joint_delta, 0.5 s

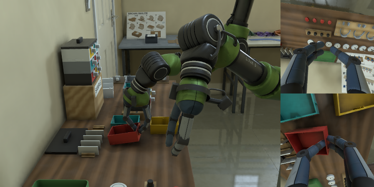R joints -35 11 84 -26 -67 -133, 517 30 55, -4 1 -100, -99 13 4, 1, tips 0 -10 145, 12 7 146, -12 9 146. L joints 26 -6 130 -30 -93 -119, 411 424 215, 25 0 -97, -2 100 -1, 15, tips 0 16 145, 12 -16 146, -12 -16 146. Torso joints 667. Base. Camera 449 987 542, 6 -94 -35, -100 -5 -3

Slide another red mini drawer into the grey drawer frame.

R558449750575349324499t500530481i500477487m500475487 L500500500500500500501t500500500i500500500m500500500 B500500500
